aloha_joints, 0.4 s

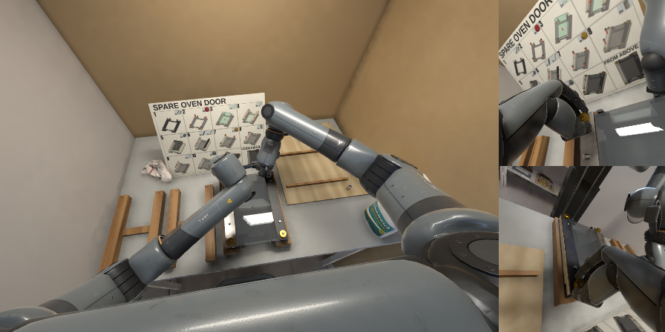R joints 43 35 -46 79 90 -99 -102, 508 -141 50, 0 -1 -100, -81 58 -1, 16, tips 17 28 124, 25 61 125, 6 61 125, -13 40 67. L joints 17 13 -52 99 -15 -89 75, 511 25 50, 0 0 -100, -94 -33 0, 16, tips 17 -28 124, 25 -61 125, 6 -60 125, -13 -40 67. Torso joints 745. Base. Camera 122 -10 659, 57 -8 -82, -14 -99 0
[0.295, 0.224, -0.902, 1.726, -0.257, -1.552, 1.306, 0.17, 0.017, -0.028, 0.124, 0.025, -0.061, 0.125, 0.006, -0.060, 0.125, -0.013, -0.040, 0.067, 0.753, 0.618, -0.798, 1.382, 1.574, -1.722, -1.785, 0.17, 0.017, 0.028, 0.124, 0.025, 0.061, 0.125, 0.006, 0.061, 0.125, -0.013, 0.040, 0.067, 0.745, 0.000, 0.000, 0.000]

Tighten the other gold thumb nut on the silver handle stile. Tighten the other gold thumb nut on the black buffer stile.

[0.311, 0.481, -0.918, 1.895, 0.056, -1.214, 0.859, 0.00, 0.019, -0.051, 0.117, 0.024, -0.052, 0.122, 0.006, -0.053, 0.121, -0.013, -0.040, 0.062, 0.558, 0.720, -0.657, 1.591, 1.525, -1.436, -1.303, 0.00, 0.018, 0.048, 0.117, 0.024, 0.052, 0.121, 0.006, 0.052, 0.121, -0.013, 0.040, 0.063, 0.744, 0.000, 0.000, 0.000]
